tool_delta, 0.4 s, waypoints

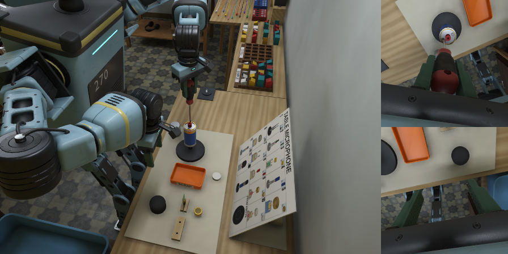R -126 637 514, 0 100 -1, -22 -1 -98, 74. L -13 561 736, 0 100 -1, -79 0 -61, 31. Base. Camera 889, -1 71 70, 100 2 0

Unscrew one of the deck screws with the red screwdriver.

R500500500 L498500500500500602469 B500500500
